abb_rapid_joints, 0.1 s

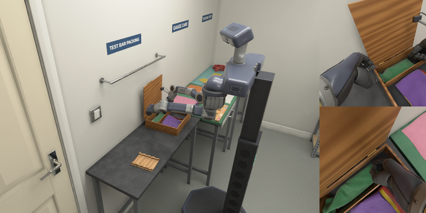R joints 7 44 17 38 4 -69 48, 628 -247 855, 1 71 -71, 46 -63 -63, 0, tips 33 78 95, 29 110 121, 5 40 64, -10 38 59, -22 38 54. L joints -66 47 83 79 -3 -50 -29, 586 -31 963, 15 -42 -89, -97 9 -21, 26, tips 15 -26 124, 21 -68 125, 4 -67 125, -13 -68 121, -28 -70 109. Torso joints 707. Base. Camera -185 1228 1831, 44 -76 -48, -86 -50 1
T_ROB_R: MoveAbsJ [7.3,44.1,16.9,37.8,4.4,-68.7,47.6], vmax, fine, tool0;
T_ROB_R: g_MoveTo 0.0;
T_ROB_R: Set_thumb [33.1,77.8,94.7];
T_ROB_R: Set_index [28.9,110.3,121.0];
T_ROB_R: Set_middle [5.4,40.2,64.2];
T_ROB_R: Set_ring [-9.6,37.9,59.0];
T_ROB_R: Set_little [-22.0,37.6,54.2];
T_ROB_L: MoveAbsJ [-65.5,46.8,83.5,79.1,-2.8,-50.1,-28.9], vmax, fine, tool0;
T_ROB_L: g_MoveTo 26.4;
T_ROB_L: Set_thumb [15.2,-26.2,124.1];
T_ROB_L: Set_index [20.9,-67.7,125.2];
T_ROB_L: Set_middle [3.8,-67.5,125.2];
T_ROB_L: Set_ring [-13.0,-67.8,121.3];
T_ROB_L: Set_little [-27.7,-69.9,109.3];
Set_torso [706.7];
Set_base [0.0,0.0,0.0];

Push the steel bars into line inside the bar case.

T_ROB_R: MoveAbsJ [8.6,45.3,18.7,35.2,7.6,-69.4,45.2], vmax, fine, tool0;
T_ROB_R: Set_thumb [33.1,77.6,95.4];
T_ROB_R: Set_index [28.9,109.5,121.9];
T_ROB_R: Set_middle [5.4,40.5,63.7];
T_ROB_R: Set_ring [-9.6,37.7,59.6];
T_ROB_R: Set_little [-21.7,37.7,54.7];
T_ROB_L: g_MoveTo 26.8;
T_ROB_L: Set_thumb [15.0,-25.5,124.5];
T_ROB_L: Set_index [20.8,-68.2,125.3];
T_ROB_L: Set_middle [3.8,-67.4,124.5];
T_ROB_L: Set_ring [-12.9,-67.9,121.3];
T_ROB_L: Set_little [-27.3,-69.8,109.6];
Set_base [0.0,-0.1,0.0];
